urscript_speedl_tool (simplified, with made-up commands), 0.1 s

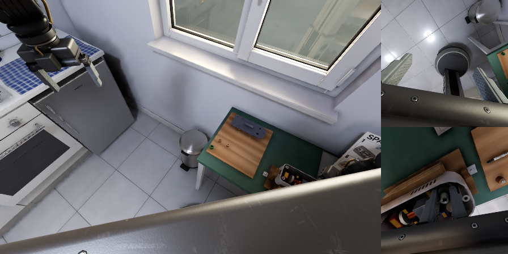R 548 688 149, 0 100 0, 66 0 -75, 19. L -334 318 358, 0 100 0, 98 0 18, 110. Base. Camera 799, 0 84 55, 100 0 0

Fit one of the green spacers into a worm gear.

right: speedl(in_tool([0.000, 0.000, 0.000, 0.00, 0.00, 0.00]), a=5)
right: rq_move(175)
left: speedl(in_tool([0.000, 0.000, 0.000, 0.00, 0.00, 0.00]), a=5)
left: rq_move(0)
set_base([0.000, 0.000, 0.00])
